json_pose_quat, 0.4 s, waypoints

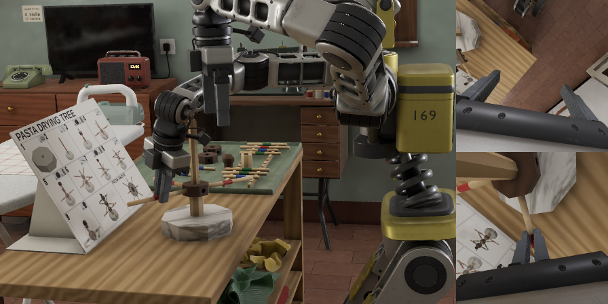R 490 112 904, 22 -13 -97, -77 59 -25, 9. L 300 345 1135, 0 0 -100, -42 91 0, 110. Base. Camera -19 1634 1391, 22 -95 -24, -98 -22 -4
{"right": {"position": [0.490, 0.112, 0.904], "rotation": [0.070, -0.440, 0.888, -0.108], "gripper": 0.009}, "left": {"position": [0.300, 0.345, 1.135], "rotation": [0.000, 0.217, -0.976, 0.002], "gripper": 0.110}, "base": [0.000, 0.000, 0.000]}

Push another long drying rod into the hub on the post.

{"right": {"position": [0.484, 0.104, 0.904], "rotation": [0.070, -0.440, 0.889, -0.109], "gripper": 0.000}}
